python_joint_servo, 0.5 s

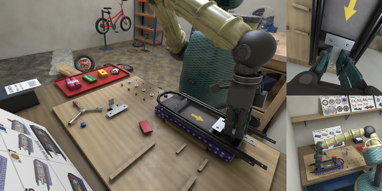R joints 134 -6 71 90 -41 -61 -15, 546 371 92, 0 21 -98, -100 -8 -1, 23. Torso joints 404. Camera 978 428 415, -55 -62 -56, -77 64 5
arm.servo_j([2.336, -0.106, 1.242, 1.574, -0.723, -1.057, -0.256])
arm.gripper.move(0.023)
torso.move(0.404)

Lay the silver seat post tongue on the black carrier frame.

arm.servo_j([2.332, -0.108, 1.235, 1.579, -0.726, -1.046, -0.255])
arm.gripper.move(0.012)
